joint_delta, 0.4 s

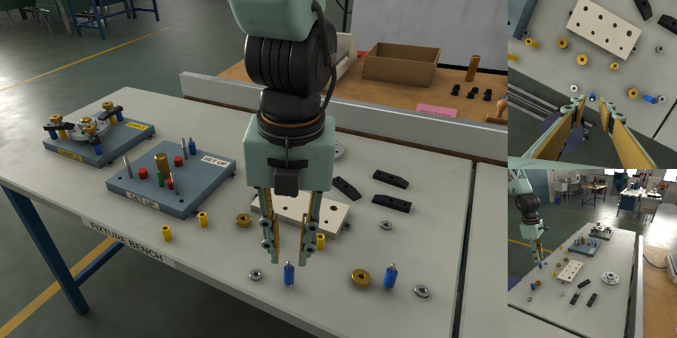R joints 2 34 121 0 25 -23, 668 -27 107, 0 0 -100, 35 -94 0, 36. Torso joints 159. Base. Camera 287 -204 579, 69 43 -58, 50 -86 -5

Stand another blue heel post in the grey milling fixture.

R500534508499457501500 B500500500
